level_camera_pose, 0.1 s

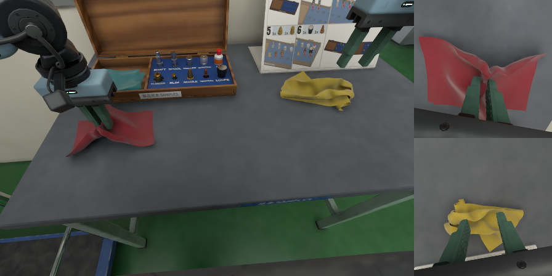R 323 201 364, 1 100 0, -100 1 -6, 40. L -239 301 269, 0 100 -1, -100 0 -10, 10. Base. Head -4 53. Camera 353, 0 80 60, 100 0 0
R581550341501600500400501494040 L440575317500600499400500490010 B500500500 E500500

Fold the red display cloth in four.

L440567317500600499401500488006
